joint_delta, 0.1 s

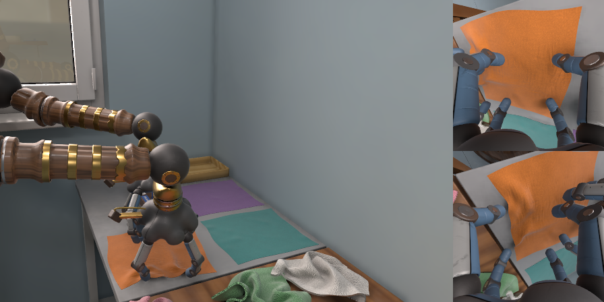R joints 1 -21 22 103 30 -82 -41, 384 -326 829, 18 33 -93, 94 22 26, 120, tips 0 -70 179, 70 0 179, 0 70 179, -70 0 179. L joints -24 9 -21 75 22 -76 -26, 430 -190 815, -12 -31 -94, -40 88 -24, 123, tips 0 71 179, 72 0 179, 0 -72 179, -71 0 179. Torso joints 629. Base. Camera -47 -1023 1341, 63 72 -30, 76 -65 3

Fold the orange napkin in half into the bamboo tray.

R500500500500500499500501t500500500i500500500m500500500r500500500 L501500501495501503497496t500497500i496500500m500504500r504500500 B500500500
